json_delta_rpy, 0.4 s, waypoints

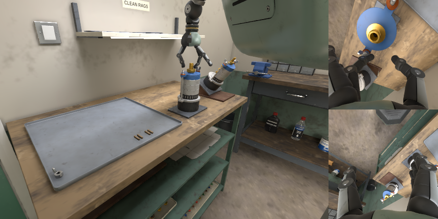R 449 -184 362, 0 0 -100, 0 100 0, 126, tips 0 -75 145, 23 74 147, 0 74 147, -23 74 147. L 673 81 222, -1 0 -100, 31 95 0, 40, tips 0 29 145, 23 -102 129, 0 -29 147, -23 -101 131. Base. Camera -153 219 343, 92 -2 -40, -2 -100 2

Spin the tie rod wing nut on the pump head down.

{"right": {"position": {"x": 0.8, "y": -1.2, "z": -0.5}}, "left": {"position": {"x": 9.7, "y": -30.9, "z": 0.2}, "rotation": {"roll": 0.2, "pitch": -0.2, "yaw": 0.1}, "grip": 0.29, "thumb": {"thumb_x": 0.0, "thumb_y": 0.1, "thumb_z": -0.1}, "index": {"index_x": 0.0, "index_y": 0.1, "index_z": 0.8}, "middle": {"middle_x": 0.0, "middle_y": 3.5, "middle_z": -0.4}, "ring": {"ring_x": 0.0, "ring_y": -2.8, "ring_z": -2.8}}, "base": {"forward": 0.1, "left": 0.0, "turn_left": 0.0}}
